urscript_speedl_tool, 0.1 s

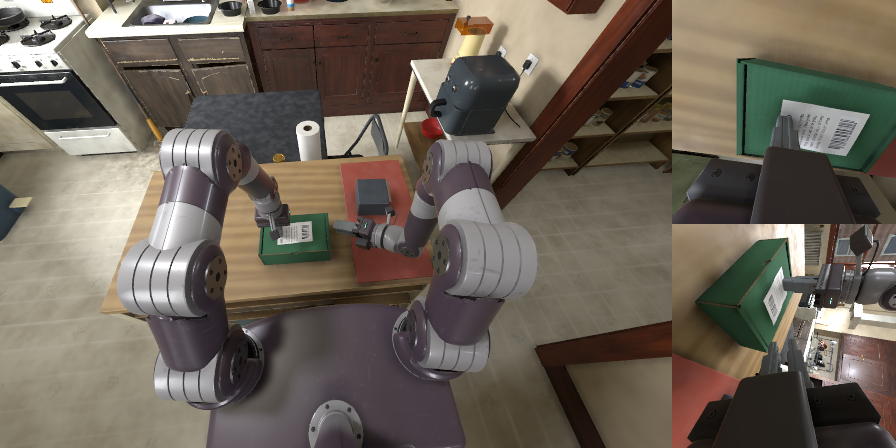R 10 658 402, -82 36 43, -42 -91 -3, 14. L -186 719 419, 0 100 1, 100 0 8, 0. Base. Head -6 58. Camera 1714, 0 85 53, 100 0 0

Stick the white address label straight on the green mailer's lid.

speedl(in_tool([-0.043, -0.010, -0.093, 0.00, 0.00, 0.00]), a=5) # right
rq_move(216) # right
speedl(in_tool([0.001, 0.021, -0.059, 0.00, 0.00, 0.00]), a=5) # left
rq_move(255) # left
set_base([0.000, 0.000, 0.00])
set_head([0.00, 0.00])
